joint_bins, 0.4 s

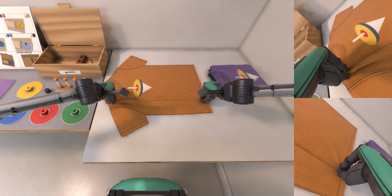R joints -53 119 29 121 31 -41 92, 483 -260 16, 5 0 -100, 100 0 5, 0, tips 15 40 124, 21 45 124, 6 49 126, -12 47 122, -28 49 109. L joints 67 57 -83 121 28 -68 75, 481 156 17, 4 0 -100, -100 0 -4, 0, tips 15 -38 125, 22 -51 126, 2 -51 126, -12 -47 122, -28 -49 109. Torso joints 235. Base. Head 0 45. Camera 137 0 479, 61 0 -79, 0 -100 0

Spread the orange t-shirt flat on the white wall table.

148 126 123 131 149 128 112 0 128 128 128 128 128 128 128 128 128 128 128 128 128 128 128 136 130 136 131 142 121 120 0 128 128 128 128 128 128 128 128 128 128 128 128 128 128 128 128 128 128 128 128 128
